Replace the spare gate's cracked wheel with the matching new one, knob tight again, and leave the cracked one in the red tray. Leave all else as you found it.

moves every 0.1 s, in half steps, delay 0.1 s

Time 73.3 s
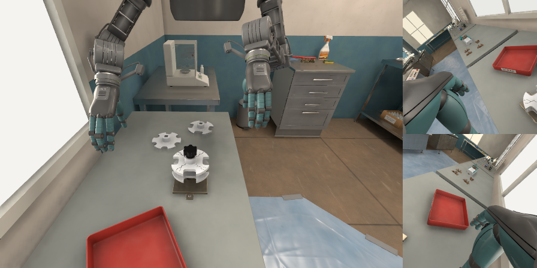C533 R439575363500600500498500400096t515488623i521606624m504606625r487607622e402533471 L533563372500600500502500600096t515512623i521394624m504394625r487393622e584544467

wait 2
Ri501500500r500489501
Ri502500500m501500500r500458494
Ri502500500m502500500r502437467
Rm502500500r503449447
Rr502477457
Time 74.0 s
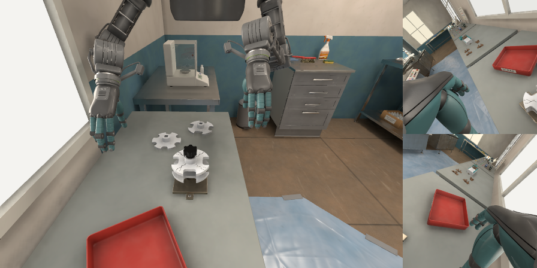C533 R439575363500600500498500400096t515488623i523605624m505606625r488563614e402533471 L533563372500600500502500600096t515512623i521394624m504394625r487393622e584544467

Rr501496479
Rr500499493
Rr500500495
Lm500502500
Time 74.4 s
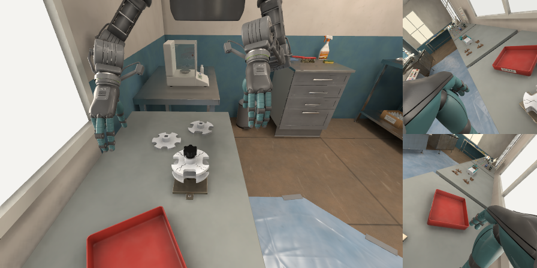C533 R439575363500600500498500400096t515488623i523606624m506606625r490539570e402533471 L533563372500600500502500600096t515512623i521394624m504394625r487393622e584544467

Rr500501498 Li498500500m500519499r500511501
Li496500500m500544485r500542494
Li495500500m502555462r502563467
Lm502541456r503551448
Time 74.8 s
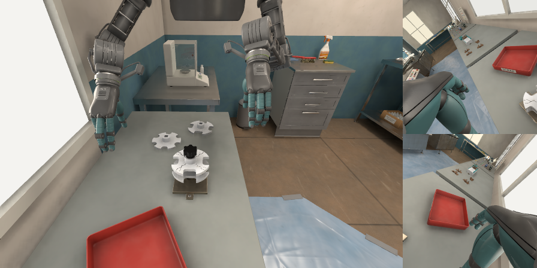C533 R439575363500600500498500400096t515488623i523606624m506606625r490540566e402533471 L533563372500600500502500600092t515512623i519394624m504416623r487409622e584544467

Li498500500m502518469r503524456
Lr501504478
Lm500501494r500501493
Lm500500495r500499495
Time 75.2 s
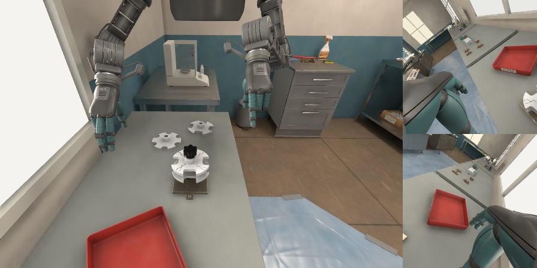C533 R439575363500600500498500400096t515488623i523606624m506606625r490540566e402533471 L533563372500600500502500600072t515512623i516395624m506456579r490461571e584544467

Re513512504 Lr500499497
Re535528510
R502500501e552540513
R502500501e561540513
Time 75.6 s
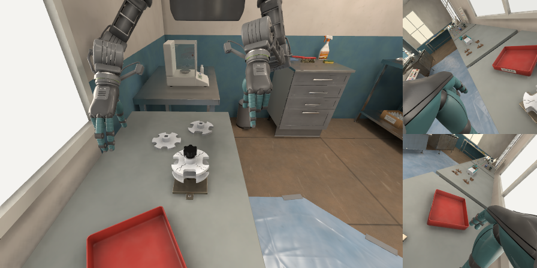C533 R439575363500600500498500400096t515488623i523606624m506606625r490540566e405535472 L533563372500600500502500600072t515512623i516394624m506456574r490460566e584544467

Re566536511
Re570532510
Re573530507
Re574526505
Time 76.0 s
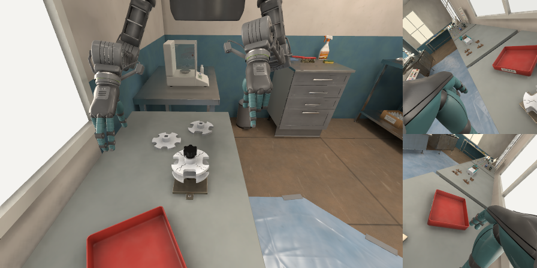C533 R439575363501600500498500400096t515488623i523606624m506606625r490540566e418543475 L533563372500600500502500600072t515512623i516394624m506456574r490460566e584544467

Re560516503
R500500500
hold
hold
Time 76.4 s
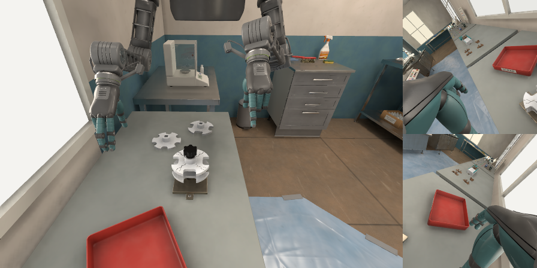C533 R439575363501600500498500400096t515488623i523606624m506606625r490540566e430547476 L533563372500600500502500600072t515512623i516394624m506456574r490460566e584544467

hold
B501500501
R500500500 B508500506
B522500516
B538500528
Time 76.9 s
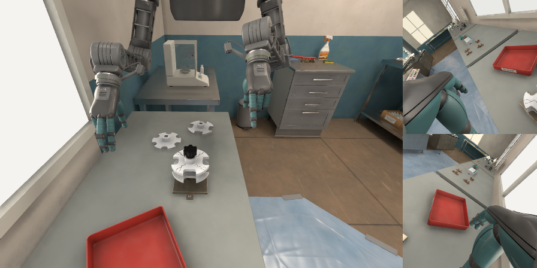C533 R439575363500600500499500400096t515488623i523606624m506606625r490540566e430547474 L534563372500600501502499600072t515512623i516394624m506456574r490460566e584544466

B550499537
B557497542
B558496542
B553495539
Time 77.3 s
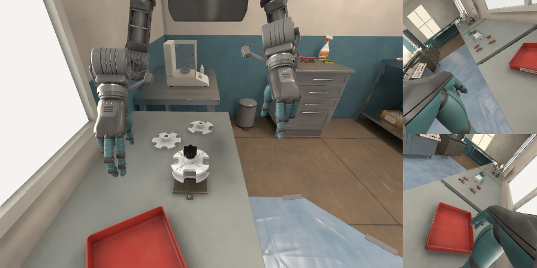C533 R454575337500600500508499400096t515488623i523606624m506606625r490540566e434547448 L547563356500600500492500600072t515512623i516394624m506456574r490460566e588544455

B542494532
B528495522
B512498510
hold
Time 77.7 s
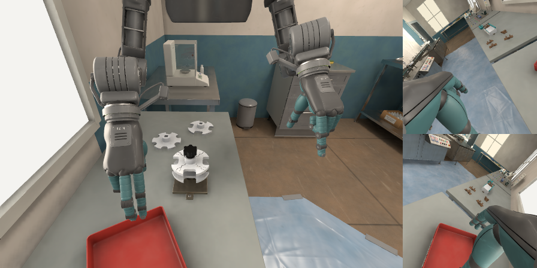C533 R469575313500600500518500402096t515488623i523606624m506606625r490540566e438547422 L560563341500600500482500598072t515512623i516394624m506456574r490460566e591544444

hold
hold
hold
hold
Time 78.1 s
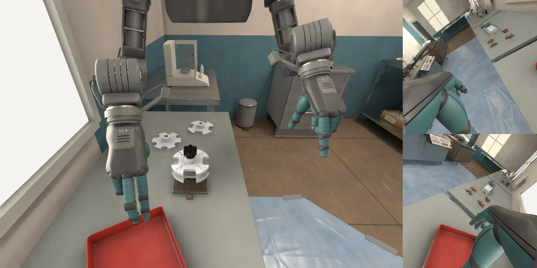C533 R470575314500600500518500402096t515488623i523606624m506606625r490540566e438547422 L561563342500600500482500598072t515512623i516394624m506456574r490460566e591544444

hold
R482506511500506500500t500510501i500486501m500489500e480502513 L481506509500514500500t500490501i500510501
R461512526500512500500t500512501i500485501m500488500e469508528 L459514519500530500500t500488501i500511501
R440520541500518500500t500513501i501487500m500488500 L437524532500544500500t500486501i500514501
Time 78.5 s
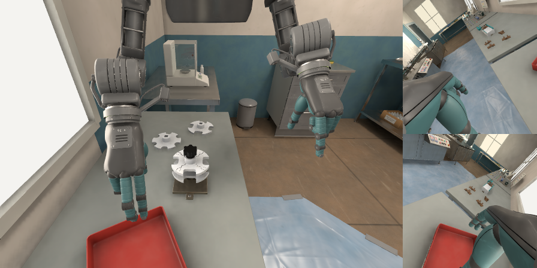C533 R467576315500600500515500401091t515493624i523597626m506600625r490540566e437547423 L558564342500600500489500599063t515507624i515401625m506456574r490460566e591544445

R430522548500524500500t500512500i501489500m500488500 L427526535500554500500t500488500i500513500
R422524552500526500500t500511500i500495500m500488500 L420526537500558500500t500487500i500512500
R420524554502526501500t500505500i500495500m500495500 L418528539500558500500t500488500i500512500m500500499r500500499
R418526553502526501500t500504500m500496500 L416528538499560502500t500496500i500503500m501500500r499500500
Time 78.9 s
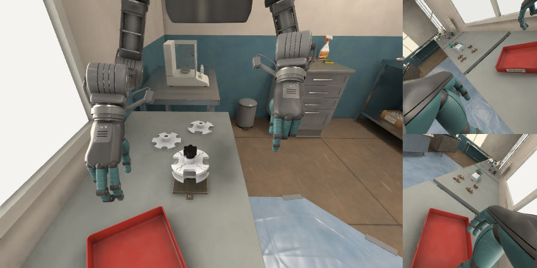C533 R452580325501600500499500400062t515508624i524585625m506585625r490540566e431550434 L542569350501600500527500596039t515491624i516417625m506456574r490460566e593545448

R420526554500526500500t500507500i500495500m500497500r500500499 L418528539499560502500t501488499i501513499m500500499r500500499
R424524553499526502500t500502500i500499500m500498500r501500500 L418528539500560500500t500501500i500498500m500500501r500500501
R430522548501524502500t500508500i500496500m500495499r500500499 L418528539500560500500i499497500
R446516536502518501500t500498500i500501500m501500500r500500501 L419528537500560500500
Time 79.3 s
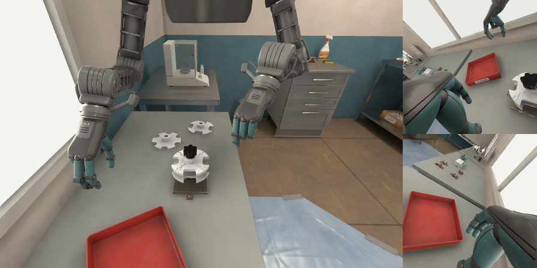C533 R436586336500600500480500402055t515512624i524582625m506583625r490540566e427551448 L525575358501600500566500575029t516484624i516423625m506456574r490460566e594544447

R461512526500512500500m500501500 L418528539502560501500
R480506513500506500500 L416528538502560501500r500500499
Ri500501500 L418528539499558502500
L419526537499558502500
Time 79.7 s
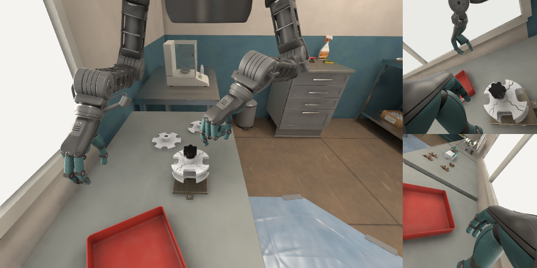C533 R428588341500600500472500404056t515511624i524582625m506583625r490540566e426551454 L507581366501600500592499540035t515488624i515419625m506456575r490460566e590543441

L422526538500556500500
L433522530500548500500
L447518524500538500500
L471510514500522500500
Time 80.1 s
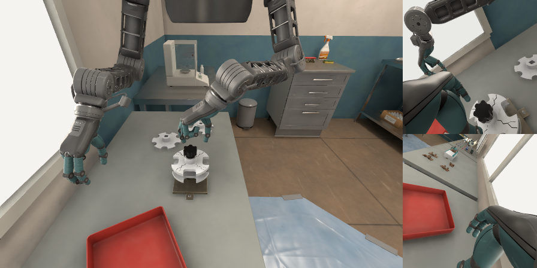C533 R428588341500600500472500404057t515511624i524582625m506583625r490540566e426551454 L492586373500600500600500504035t515488624i515419625m506456575r490460566e581541434

hold
hold
hold
L501520502
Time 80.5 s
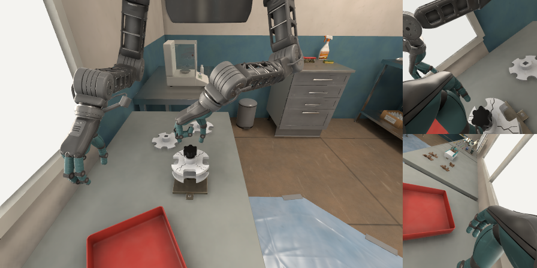C533 R429588341500600500472500404057t515511624i524582625m506583625r490540566e426551454 L490587375500600500600500497035t515488624i515419625m506456575r490460566e579540432

L501540502502500501500
L501548502
L500540500t500494500i500506500
L502530501t500488500i500512500
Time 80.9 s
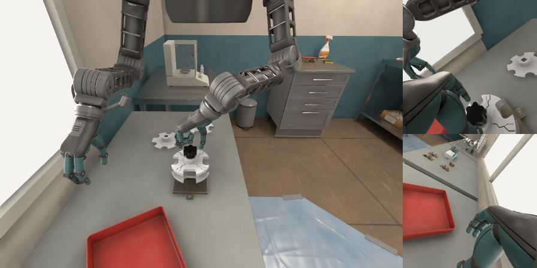C533 R428588341500600500472500404057t515511624i524582625m506583625r490540566e426551454 L490595375500600501600500497035t515488624i515419625m506456575r490460566e578541433

L502518501t500488500i500512500
L500508500t500489500i501512500
Lt500496500i501502500
L502504501t501485496i502517496m500500498r500500499
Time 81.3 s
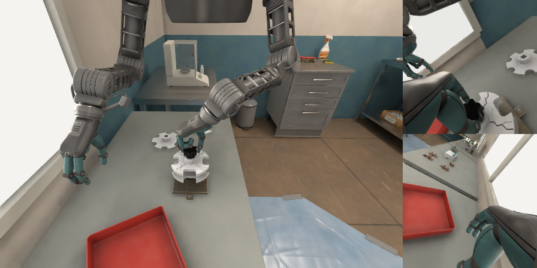C533 R428588341500600500472500404057t515511624i524582625m506583625r490540566e426551454 L490598375500600500600500497020t515477625i515428626m506456575r490460566e577542434

Lt503469488i505532487m500500497r500500497
Lt505458481i508543479m500500497
Li507542479m500500497r500500497
L501502502500498500500t504458480i507544478m500500497r500500497
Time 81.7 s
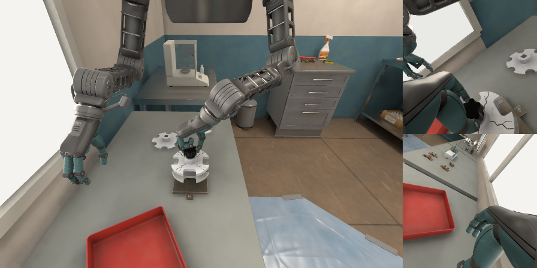C533 R428588341500600500472500404057t515511624i524582625m506583625r490540566e426551454 L490598375500600500600500497017t515475624i515430625m506456572r490460563e577542434

L500502500500482500500m500500497
L500502500500464500500m500500497r500500497
L501502498500446500500
L501502498500432500500t510459481m500500497r500499497
